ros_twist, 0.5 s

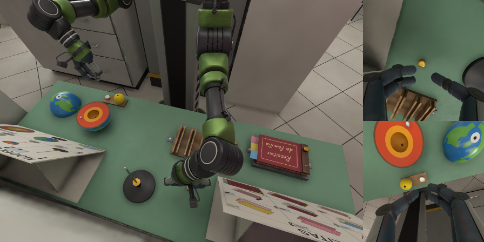R 354 -141 146, 0 0 -100, 0 -100 0, 17, tips 0 -18 145, 12 16 146, -12 16 146. L 536 358 46, -3 0 -100, 51 -86 -2, 26, tips 0 22 130, 12 -21 131, -12 -21 131. Base. Camera 684 419 653, -49 -26 -83, -45 89 -1

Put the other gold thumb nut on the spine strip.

right_twist: {linear: {x: 0.000, y: 0.000, z: 0.000}, angular: {x: 0.00, y: 0.00, z: 0.00}}
right_gripper: {position: 0.017}
right_thumb: {thumb_x: 0.000, thumb_y: 0.000, thumb_z: 0.000}
right_index: {index_x: 0.000, index_y: 0.000, index_z: 0.000}
right_middle: {middle_x: 0.000, middle_y: 0.000, middle_z: 0.000}
left_twist: {linear: {x: 0.007, y: 0.002, z: -0.004}, angular: {x: 0.00, y: -0.02, z: 0.03}}
left_gripper: {position: 0.026}
left_thumb: {thumb_x: 0.000, thumb_y: 0.000, thumb_z: 0.000}
left_index: {index_x: 0.000, index_y: 0.000, index_z: 0.000}
left_middle: {middle_x: 0.000, middle_y: 0.000, middle_z: 0.000}
cmd_vel: {linear: {x: 0.000, y: 0.000}, angular: {z: 0.000}}
